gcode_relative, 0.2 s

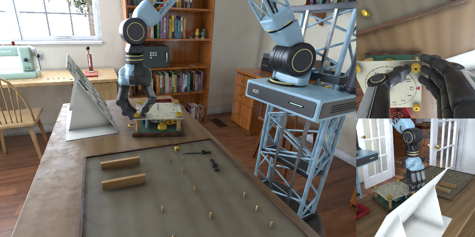R 691 -108 100, 0 0 -100, 90 -43 0, 21, tips 0 -22 175, 30 17 177, 0 22 178, -30 17 177. Base. Camera 912 663 396, -42 -83 -38, -89 45 2

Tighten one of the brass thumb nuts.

G91 G1 X0.0 Y0.4 Z0.3 A0.1 B0.0 C-20.8 S6.0
